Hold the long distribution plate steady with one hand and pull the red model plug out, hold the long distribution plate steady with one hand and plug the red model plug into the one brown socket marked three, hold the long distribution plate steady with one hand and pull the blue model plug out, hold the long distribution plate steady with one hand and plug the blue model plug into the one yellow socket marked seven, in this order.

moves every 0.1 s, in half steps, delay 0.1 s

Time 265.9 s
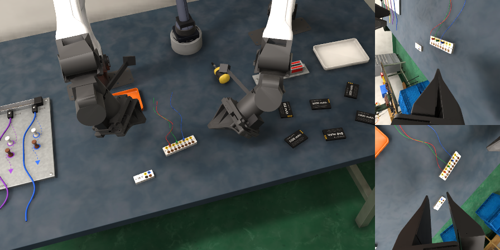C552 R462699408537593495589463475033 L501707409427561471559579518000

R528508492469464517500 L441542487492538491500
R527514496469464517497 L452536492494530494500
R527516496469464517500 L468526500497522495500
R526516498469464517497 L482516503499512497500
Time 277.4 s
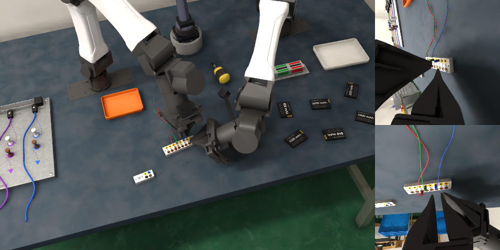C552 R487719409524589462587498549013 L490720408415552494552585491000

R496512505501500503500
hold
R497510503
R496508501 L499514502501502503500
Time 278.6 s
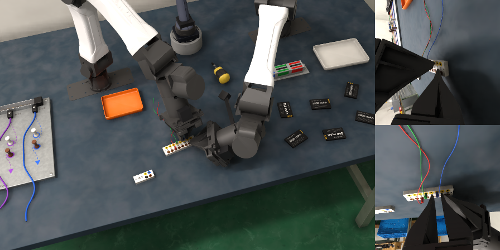C552 R487723409524590463587498550013 L490722409414551496551586493000

L536612518512492464500
L541616518513490462500
L538616519
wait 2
R499506502500500500487 L542622520513492460500
R502502501 L543626523514492458500
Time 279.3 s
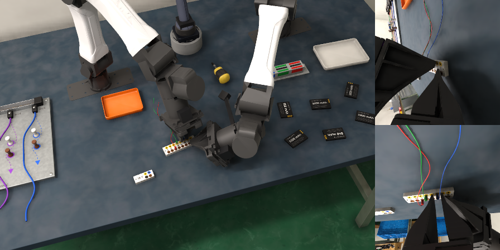C552 R487724409524590463587498550013 L490723409415552496552585493000

R500500500 L546628521
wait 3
L543628523
hold
hold
R512482489496500494500
R521464480490500491500
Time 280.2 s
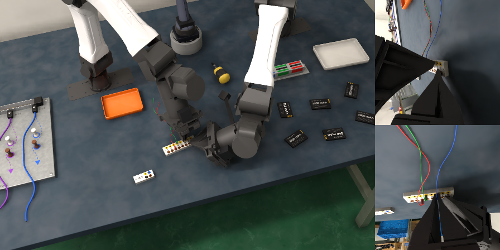C552 R487724410524590463587498550003 L490723409415552496552585493000

R524458478489500488500
R522454478
R520454484490500491500
R517458487492500493500
R509464490496500494500
R504472495497500497500
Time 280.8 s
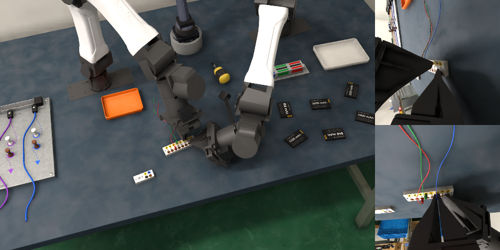C552 R487723410524590463587498550003 L490723409415552496552585493000

R505478497
hold
hold
R505484497
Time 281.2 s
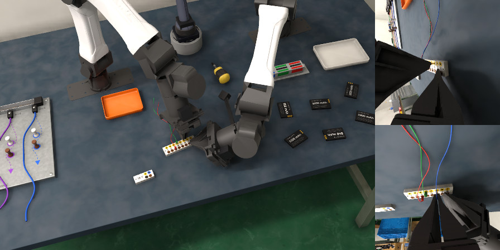C552 R487722410523590463587498550003 L490723409415552496552585493000

R508486501499500497500
R512486502
R514486503
R518492502
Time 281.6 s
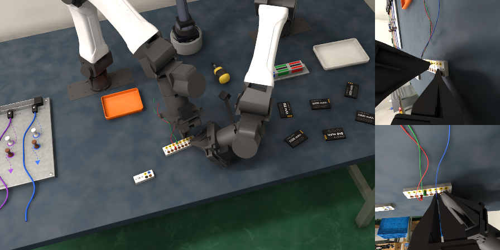C552 R488721410524590463587498550003 L490723409415552496552585493000

R518500502
R512508502
R506512500499502502500
R504510499
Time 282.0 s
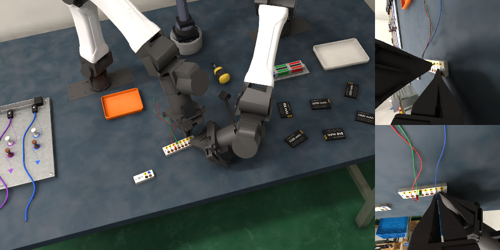C552 R489721411524590463587497550003 L490723409415552496552585493000

hold
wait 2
R500508500501500503500
R498512499
R497514503505500504500
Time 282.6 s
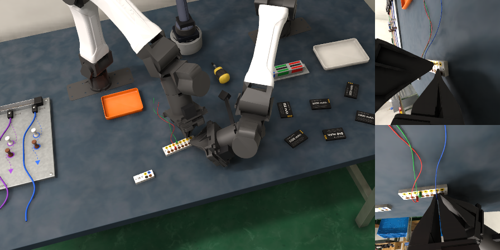C552 R489722411523590463587498550003 L490723409415552496552585493000

R493518508504500506500
R487524515508500509500
R477530518509500511500
R472538522513500513500
R464548526514500515500
R457556534517498518500
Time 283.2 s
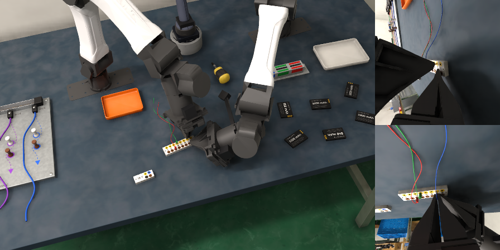C552 R489722411522590463587498549003 L490723409415552496552585493000

R449564540520498521500
R446566543522500524500
R448560542
R468534527514500515500
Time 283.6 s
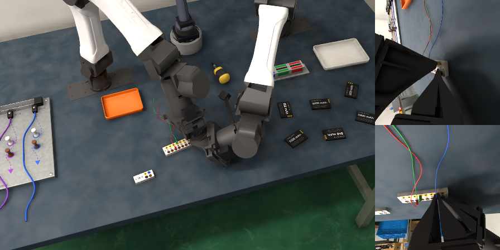C552 R489724411523590464587498550003 L490723409415552496552585493000

R488512511504500506500
R499500502500500500500
R506492496497500497500
R506490494
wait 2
R503494497499500497510
R501498498500500500507 L541622522
L530594516510492470500
L521562507507494479500
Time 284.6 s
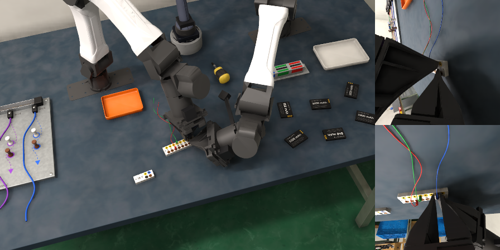C552 R489724411523590463587498550010 L490723409415552496552585493000

R503486499498500499500 L509530505503498491500
R503474497499500497500 L502500501500500500500
R499456496 L503478497497500501500
R497438497 L506458496496502501500
R487422502 L516450503
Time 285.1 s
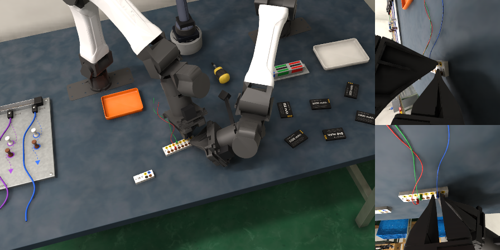C552 R488722411523590464587498550010 L490721409414551496551586493000

R475412506497500497530 L528440511496500501500
R460414512 L542426518
R453424514499500497540 L552418528495500503535
R453444516500498500536 L558420536
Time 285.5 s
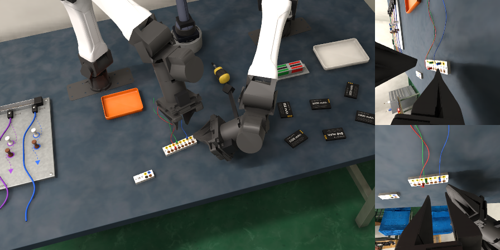C552 R485710412523590463587498550039 L494716411414552496552585493000

R461462515502498501500 L556432540501500503540
R475476511 L549448537502500501540
L536460531502500501533
L521470520
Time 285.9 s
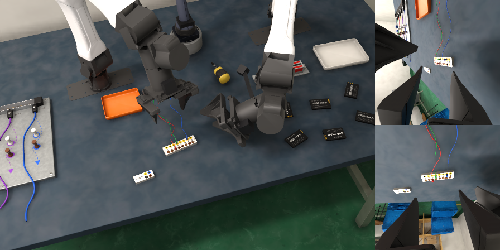C552 R478704415523590464587498550075 L503705416414551496551585493064

hold
hold
hold
hold
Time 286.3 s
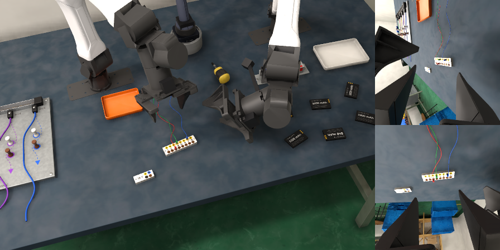C552 R478703415523590464587498550075 L505702418415552496552585493075

hold
hold
hold
hold
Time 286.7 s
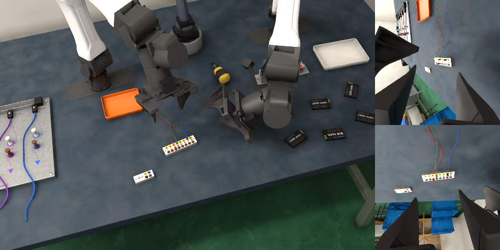C552 R478703415523590464587498550075 L505702418415552496552585493075

hold
hold
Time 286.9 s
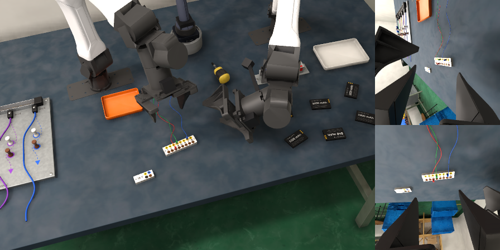C552 R478703415523590464587498550075 L505702418415552496552585493075

R497494501
done
